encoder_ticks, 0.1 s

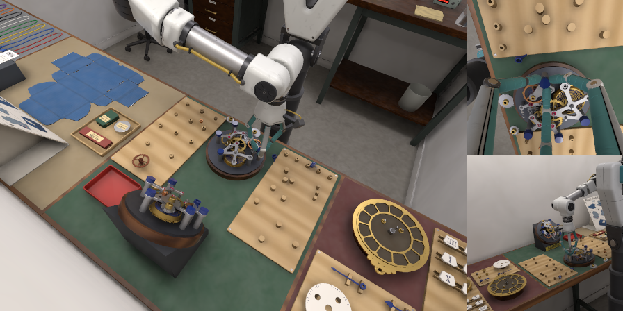R joints 78 19 -103 110 -107 78 -48, 332 42 937, 0 0 -100, 78 -62 0, 14, tips 0 -14 199, 11 7 199, -10 9 199. Torso joints 505. Camera 827 175 1547, -56 -25 -79, -50 86 8
2939,2266,873,3295,834,2937,1503,14,0,-14,199,11,7,199,-10,9,199,505

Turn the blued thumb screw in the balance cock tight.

2899,2276,918,3299,810,2977,1912,0,0,2,193,-7,-2,191,5,-10,190,505
